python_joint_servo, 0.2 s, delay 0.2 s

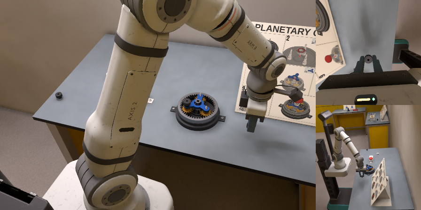R joints 38 18 119 0 43 48, 409 -273 73, 0 0 -100, -100 -8 0, 24. Torso joints 453. Camera -187 -273 710, 64 33 -70, 39 -92 -7
arm.servo_j([0.662, 0.321, 2.069, -0.001, 0.749, 0.833])
arm.gripper.move(0.024)
torso.move(0.453)

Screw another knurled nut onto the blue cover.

arm.servo_j([0.531, 0.243, 2.114, 0.004, 0.785, 0.680])
arm.gripper.move(0.012)
